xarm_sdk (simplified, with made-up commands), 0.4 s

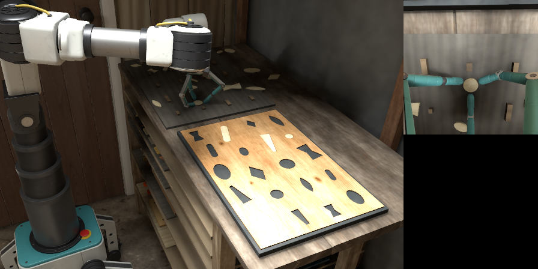R 550 -58 -10, 2 -2 -100, -85 53 -3, 37, tips 0 -25 168, 22 13 168, -22 13 168. Base. Camera 32 -1200 716, 35 75 -56, 91 -42 0
arm.set_servo_cartesian([549.8, -58.3, -10.0, -178.4, -0.1, -122.1])
arm.set_gripper_position(182)
arm.move_thumb(0.0, -24.8, 167.6)
arm.move_index(21.7, 12.7, 167.8)
arm.move_middle(-22.0, 12.6, 167.5)
base.move(0.0, 0.0, 0.0)

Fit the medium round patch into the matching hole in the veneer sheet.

arm.set_servo_cartesian([549.7, -58.4, -13.4, -178.3, -0.1, -122.0])
arm.set_gripper_position(154)
arm.move_thumb(0.0, -20.8, 167.5)
arm.move_index(18.7, 10.2, 167.3)
arm.move_middle(-18.9, 11.0, 167.3)
